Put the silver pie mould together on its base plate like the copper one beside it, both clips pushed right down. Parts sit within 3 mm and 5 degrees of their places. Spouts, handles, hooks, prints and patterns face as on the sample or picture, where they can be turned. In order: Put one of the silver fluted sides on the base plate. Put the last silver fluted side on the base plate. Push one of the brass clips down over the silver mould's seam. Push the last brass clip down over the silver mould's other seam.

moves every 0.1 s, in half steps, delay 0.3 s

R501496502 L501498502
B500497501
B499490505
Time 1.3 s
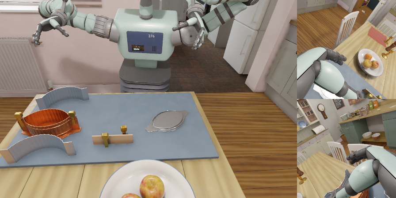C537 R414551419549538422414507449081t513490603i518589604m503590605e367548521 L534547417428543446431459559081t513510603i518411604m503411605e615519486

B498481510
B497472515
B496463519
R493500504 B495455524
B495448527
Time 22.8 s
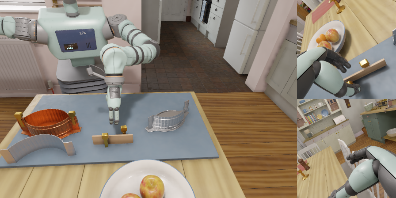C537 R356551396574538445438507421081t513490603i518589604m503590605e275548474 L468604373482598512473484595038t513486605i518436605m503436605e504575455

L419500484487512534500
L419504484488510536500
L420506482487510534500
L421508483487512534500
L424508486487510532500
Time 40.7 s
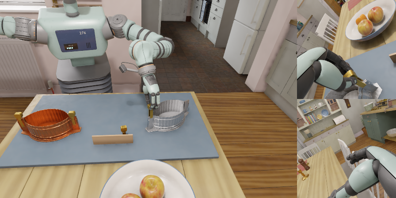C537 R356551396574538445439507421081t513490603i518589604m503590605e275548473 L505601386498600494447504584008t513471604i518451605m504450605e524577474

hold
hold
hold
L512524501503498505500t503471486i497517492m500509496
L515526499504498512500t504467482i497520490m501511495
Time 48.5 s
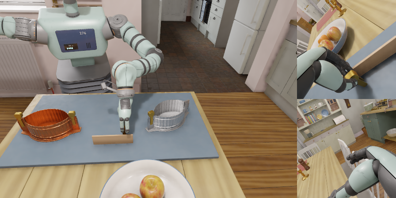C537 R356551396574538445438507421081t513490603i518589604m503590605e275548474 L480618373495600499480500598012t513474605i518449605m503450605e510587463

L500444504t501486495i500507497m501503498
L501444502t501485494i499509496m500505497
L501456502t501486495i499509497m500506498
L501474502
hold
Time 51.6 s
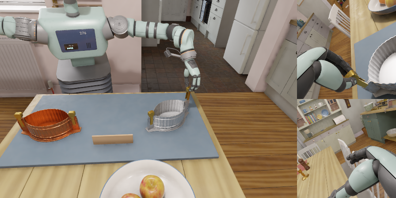C537 R357551396574538445439507421081t513490603i518589604m503590605e275548473 L546598413497600495450503586009t513471604i517450605m504451605e538569509

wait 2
L496496502499500498500
L496496502498500496500
L498502501
L499508503
L499512503
L499512503
L499506503
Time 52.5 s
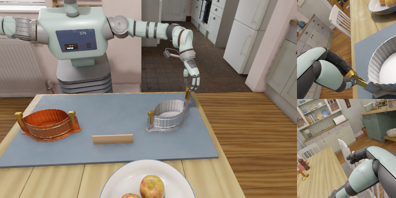C537 R357551396574538445438507421081t513490603i518589604m503590605e275548473 L546598413498600494450504586009t513471604i517450605m504451605e538569510

hold
hold
L500504500
L500506500t502484494i500511496m500507497
L501512502501500502500t504473488i499518492m500511495
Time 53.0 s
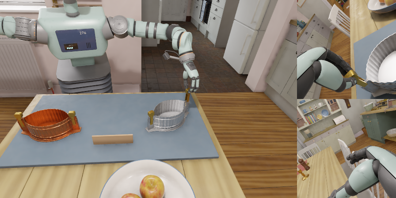C537 R356551396574538445439507421081t513490603i518589604m503590605e275548473 L546600414498600494450505586009t513471604i517450605m504451605e538570510

L503522501t505468483i499522489m500513493
L504528500503500501500t504468483
L505532502i502523488m501510495
L505540502t503467482i500522489
L505544502504500503500
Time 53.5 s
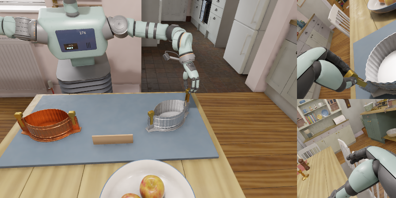C537 R356551396574538445439507421081t513490603i518589604m503590605e275548473 L546601413498600494450504586007t514471604i514451605m503453604e538571510

L505538502
hold
hold
hold
L506530503499508503500
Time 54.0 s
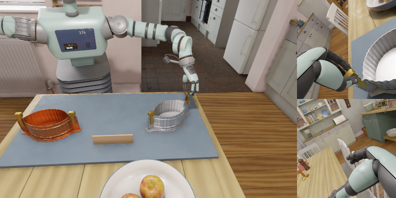C537 R356551396574538445439507421081t513490603i518589604m503590605e275548473 L546605413497600495450503587006t516471604i518451605m502453603e538573509

L507538505498516505500
L507540505499514507500
L506542503500510504500
L504542503501506502500
L504540503
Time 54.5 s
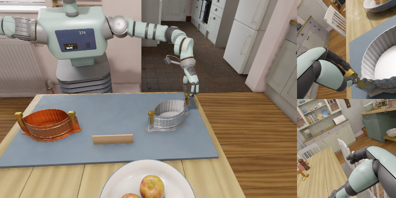C537 R356551396575538445439507421081t513490603i518589604m503590605e275548473 L546607413495600493455504589006t516470604i518451605m502453603e538574510

L504534503
L504526503t501468482m502509496
L501518502
L501510502
L501508502
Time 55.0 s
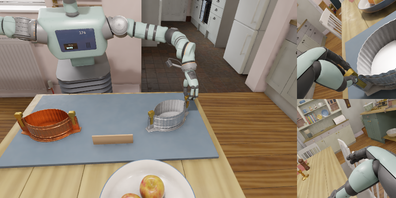C537 R356551397575538445439507421081t513490603i518589604m503590605e275548473 L546611413493599492459504591006t516470604i518451605m502453603e537576511

hold
hold
L501508502501498502500t501471485i499519491m502508497
L501506502t500476489i499516493m502506497
L501504502t499479491i499514495m501505498
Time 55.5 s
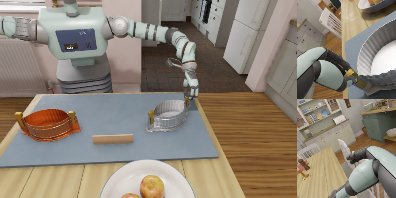C537 R356551396574538445438507421081t513490603i518589604m503590605e275548473 L546610413493600493459503591006t516470604i518451605m502453604e538575511

Lt499482493i500512496m500505498
Lt499484494i500511496m500504498
L501506502502498499500t499485495i500510497m500504499
Lt499486495i500509497
L499506503500500500500t499487495m500503499
Lt499487496i500508497
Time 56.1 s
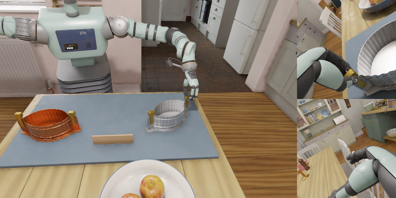C537 R356551396574538445438507421081t513490603i518589604m503590605e275548473 L546610413492599493458503591007t516471604i517450605m503452604e538575511

hold
Lt499491497i500506498m501502499
L501504502t500497499i500502500m500501500
L501502502t500501500i500499500m500499500
Lt500501500i500499500
Lt500502500i500498500m500498500
L499498503t500502500i500498500m500497500
Lt499504500i500495500m500494500
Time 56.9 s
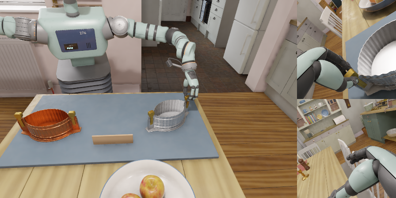C537 R357551396574538445438507421081t513490603i518589604m503590605e275548473 L546610413493600493458503591010t516473604i518449606m503452604e538575511

Lt498504500m500494501
Lt497502500
Lt497502500i500498500m500497501
L498492501t498507500i500493500m500492500
L499484503t499512500i500488500m500487500
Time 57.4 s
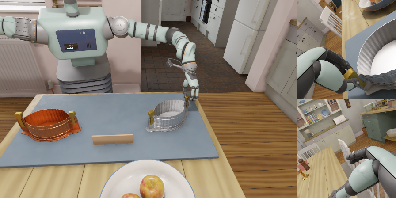C537 R357551396574538445438507421081t513490603i518589604m503590605e275548473 L547611413493600494458503591019t516477604i518445605m503446605e538575511

L499466503t500513500i500487500m500487500
L503450505
L521440527t500505500
L545438551
L561446567
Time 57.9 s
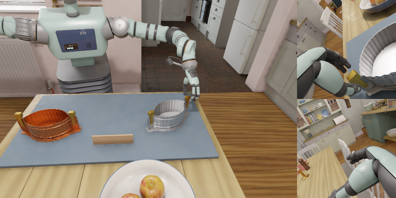C537 R357551396574538445438507421081t513490603i518589604m503590605e275548473 L547606413493600494458503591044t513489605i518432605m503432605e538572511

L568458577
L570464580
L570468580
L566472573e488464538
L558476566e498506526
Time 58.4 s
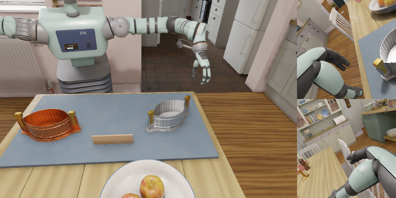C537 R357551396574538445439507421081t513490603i518589604m503590605e275548474 L559593427493600493458503591050t513492605i518429605m503430605e538560523

L541486551
L523492531
L508496514
L498496505
hold
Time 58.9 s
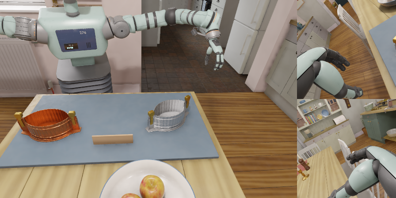C537 R357551396574538445439507421081t513490603i518589604m503590605e275548474 L576586445492599493458503591050t513492605i518429605m503430605e536554533

hold
hold
hold
L497498504
hold
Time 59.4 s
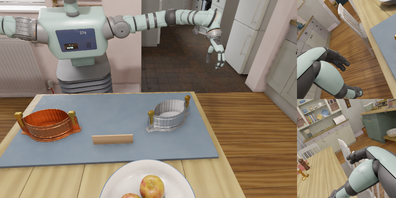C537 R357551396574538445439507421081t513490603i518589604m503590605e275548473 L577586446493600494458503591050t513492605i518429605m503430605e536555534

hold
hold
hold
hold
hold
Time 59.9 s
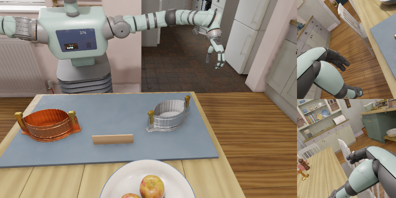C537 R357551396574538445438507421081t513490603i518589604m503590605e275548473 L577586446493600494458503591050t513492605i518429605m503430605e536555534

done
